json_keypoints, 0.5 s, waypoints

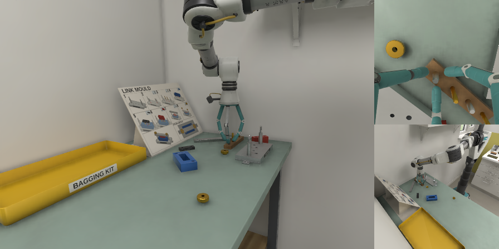R -94 -709 37, 0 0 -100, -88 -47 0, 28, tips 0 -20 199, 17 10 200, -18 10 200. Base. Camera 626 -147 309, -64 -73 -22, -75 66 -4
{"arm": {"points": [-94.3, -708.1, 157.5, -73.0, -697.3, 37.5, -115.2, -720.0, 37.5], "thumb": [0.0, -20.5, 199.4], "index": [17.3, 10.3, 199.6], "middle": [-17.9, 10.2, 199.6]}, "base": [0.0, 0.0, 0.000]}

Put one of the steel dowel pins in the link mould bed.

{"arm": {"points": [-93.5, -707.8, 157.7, -77.7, -699.6, 37.7, -109.5, -716.4, 37.8], "thumb": [0.0, -15.0, 199.5], "index": [13.3, 7.3, 199.6], "middle": [-13.5, 7.1, 199.6]}}
